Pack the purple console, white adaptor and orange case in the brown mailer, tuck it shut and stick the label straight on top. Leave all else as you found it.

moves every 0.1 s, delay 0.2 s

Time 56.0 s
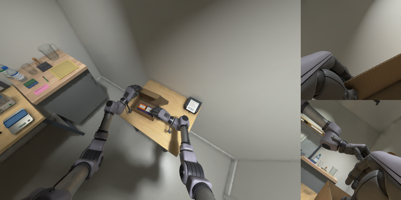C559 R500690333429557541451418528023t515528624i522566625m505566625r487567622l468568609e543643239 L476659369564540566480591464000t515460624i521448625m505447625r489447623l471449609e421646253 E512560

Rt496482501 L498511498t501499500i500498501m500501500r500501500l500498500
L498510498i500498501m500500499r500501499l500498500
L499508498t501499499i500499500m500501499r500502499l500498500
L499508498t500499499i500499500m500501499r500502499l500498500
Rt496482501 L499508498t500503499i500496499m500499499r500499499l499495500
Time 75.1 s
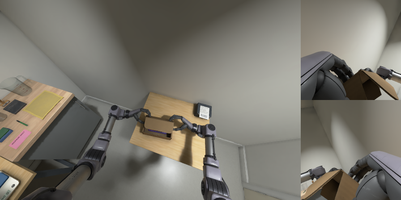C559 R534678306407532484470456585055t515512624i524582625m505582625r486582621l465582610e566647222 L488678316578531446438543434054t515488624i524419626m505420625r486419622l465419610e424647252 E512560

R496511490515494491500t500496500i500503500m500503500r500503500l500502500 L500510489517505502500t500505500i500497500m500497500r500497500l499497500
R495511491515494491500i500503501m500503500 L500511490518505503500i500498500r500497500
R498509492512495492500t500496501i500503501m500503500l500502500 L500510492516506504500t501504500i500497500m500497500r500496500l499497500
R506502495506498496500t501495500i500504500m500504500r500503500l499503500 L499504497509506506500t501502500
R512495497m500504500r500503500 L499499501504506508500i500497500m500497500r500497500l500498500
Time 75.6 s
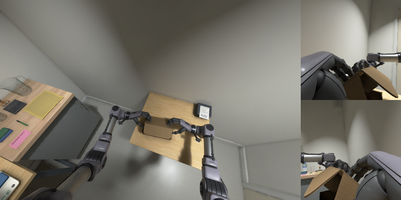C559 R533684301415551486454442567064t514507624i524586626m505585625r486585621l464585610e565647221 L487684311571552452430558458066t515495624i524415625m505415625r486415622l464414610e426648251 E512560

R514492497i500504500m500504500r500505500l499503499 L499498501503506508500t500498500
R514488495502503500500i500501500 L498498501503506509500t500499500i500497500m500496500r500497500l499498499
R512479488506509500500m500501500l500502499 L498498501503506509500
R510472481509513500500t500498500i500502500m500502500r500503500l500501500 L499498501502505508500m500499500r500498500
R505472479510515500500m500503500l500501500
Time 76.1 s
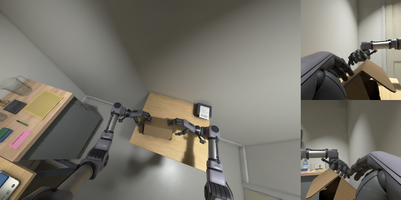C559 R539678298415553494457439566072t515503624i524590625m505590625r485590622l463589609e571648212 L486683312556565449417548471071t515495624i525409625m505410625r485411622l464414610e428647254 E512560

R499474480510516500500m500502500
R494479481510515501500r500501500l500502499 Li500502500
R491483482511515501500t500498500i500502500m500502500r500502500l499504499
R487487484511515501500t500497500i500503500m500503500r500503500
R483491484510515501500 Li500503501
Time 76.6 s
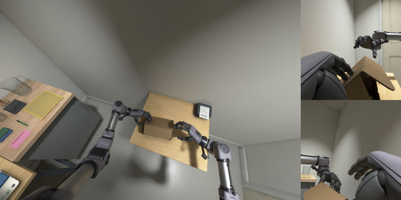C559 R539665289419551527475426563077t515501624i525593625m505593625r485593622l463592608e576646184 L486683312553567449415546473071t515496624i525409625m505410625r485410622l464414610e429647255 E512560

R480495485510515501500l500501500
R477499486510515500500t500498500i500502500m500502500r500502500l500502499
R473503487510515500500t500497500i500503500m500503500r500503500 Li500504500
R468506488511515500500t500498500i500502500m500502500
R464510489511515500500t500497500i500502500m500503500r500503500l499504498
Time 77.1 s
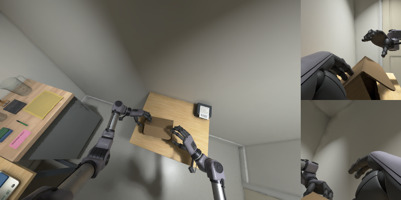C559 R527663283431543559492415552085t515497624i525597625m505597625r485597622l462593607e561646165 L486683312553567449415546473070t515496624i524410626m505410625r485410622l464414610e429647255 E512560

R468512492508512500500m500502500
R481507495504506500500
hold
L501500500i500505500
hold
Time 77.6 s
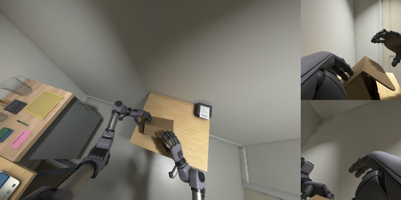C559 R515666280443534574500409542090t515494624i525599625m505599625r485599622l462594607e539645160 L486683312553567449415546473070t515496624i524410625m505410625r485410622l464414610e429647255 E512560

R500502506 Li500503501
R500505519 L500501499
R500508529500499500500
R500512526 L500500499
R502515519
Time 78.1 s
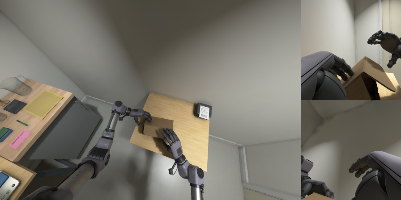C559 R516669288442534574500409542090t515494624i525599625m505599625r485599622l462594607e539648167 L485683312553567449415546473070t515496624i524411626m505410625r485410622l464414610e429647254 E512560

R503516515 L500501498
R503514515t500501500 L500501498i500503500
R503512515 L500501498500499500500
R503509512t499501500 L500501498502499501500
R501507506 L499503496507501502500i500501499
